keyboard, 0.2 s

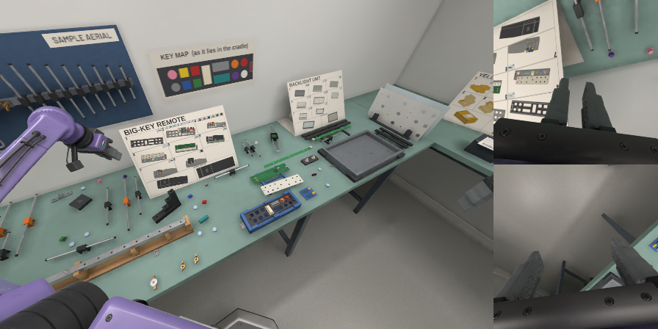R 537 350 207, 0 100 0, -97 0 24, 94. L -477 445 478, 4 91 41, -100 1 7, 22. Base. Head 14 46. Camera 1515, 0 72 70, 100 0 0

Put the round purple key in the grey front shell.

L> a28 f33 w22
